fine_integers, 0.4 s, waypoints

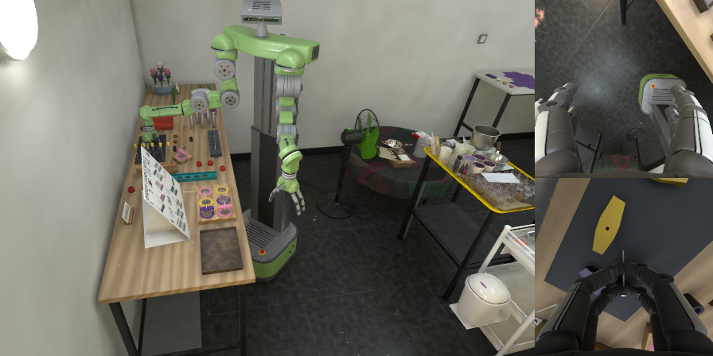R 367 -542 24, 0 -2 -100, -100 7 0, 0, tips 18 -5 147, 18 5 146, -18 7 146, -18 -8 146. L 397 428 143, 0 0 -100, 0 -100 0, 126, tips 18 74 147, 18 -74 147, -18 -74 147, -18 74 147. Base. Camera 1407 1015 1122, -67 -46 -58, -59 81 4
36674,-54211,2413,21361,-22855,172,0,1840,-487,14693,1842,467,14648,-1842,655,14645,-1842,-763,14638,39681,42779,14347,-31373,-1,-23,12610,1840,7400,14657,1842,-7409,14653,-1842,-7409,14653,-1842,7408,14654,0,0,0

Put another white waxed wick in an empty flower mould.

36673,-54180,3485,21357,-22862,174,0,1840,-192,14580,1842,13,14508,-1842,319,14518,-1842,-435,14518,39671,42800,14339,-31405,7,20,12610,1840,7401,14657,1842,-7409,14653,-1842,-7409,14653,-1842,7408,14653,-1,-17,-2
